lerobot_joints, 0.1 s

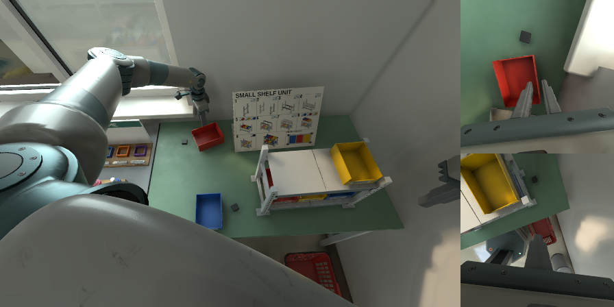R joints 84 65 -92 119 -96 84 -126, 505 -361 348, 0 1 -100, 1 -100 -1, 0. L joints 69 44 -106 59 -87 55 -21, 655 461 91, 0 -1 -100, 61 79 -1, 22. Torso joints 935. Base. Head 27 58. Camera 118 31 866, 47 24 -85, 45 -89 0
{"right_j1.pos": 83.6, "right_j2.pos": 65.2, "right_j3.pos": -92.3, "right_j4.pos": 119.0, "right_j5.pos": -96.2, "right_j6.pos": 83.9, "right_j7.pos": -126.2, "right_grip.pos": 0, "left_j1.pos": 68.7, "left_j2.pos": 43.9, "left_j3.pos": -106.2, "left_j4.pos": 59.3, "left_j5.pos": -87.2, "left_j6.pos": 55.2, "left_j7.pos": -21.1, "left_grip.pos": 17, "t1.pos": 935.2, "forward.pos": 0.0, "left.pos": 0.0, "turn_left.pos": 0.0, "pan.pos": 26.8, "tilt.pos": 58.0}

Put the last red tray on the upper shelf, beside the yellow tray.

{"right_j1.pos": 83.6, "right_j2.pos": 65.2, "right_j3.pos": -92.3, "right_j4.pos": 119.0, "right_j5.pos": -96.2, "right_j6.pos": 83.9, "right_j7.pos": -126.2, "right_grip.pos": 0, "left_j1.pos": 65.8, "left_j2.pos": 41.5, "left_j3.pos": -106.0, "left_j4.pos": 55.0, "left_j5.pos": -87.2, "left_j6.pos": 53.1, "left_j7.pos": -22.5, "left_grip.pos": 17, "t1.pos": 935.2, "forward.pos": 0.0, "left.pos": -0.1, "turn_left.pos": 0.0, "pan.pos": 26.7, "tilt.pos": 58.0}
